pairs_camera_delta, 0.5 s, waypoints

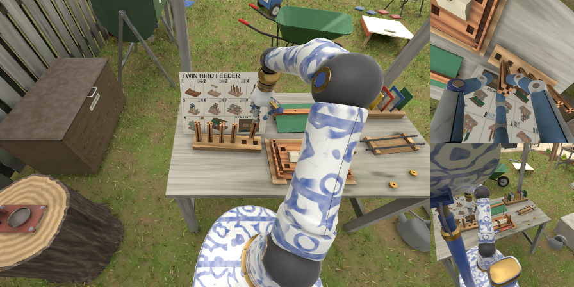R 176 -109 801, 0 58 81, -100 -3 2, 26, tips 0 -28 147, 16 7 147, -16 6 147. Base. Head 0 54. Camera 1593, 0 -59 -81

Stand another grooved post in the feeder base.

position x=+195 y=+10 z=-21 rotation rx=-0.4 ry=-0.2 rz=-1.7 grip=-15 index index_x=-9 index_y=-1 index_z=-3 middle middle_x=+10 middle_y=-2 middle_z=-4 | head pan=+0.1 tilt=+0.0
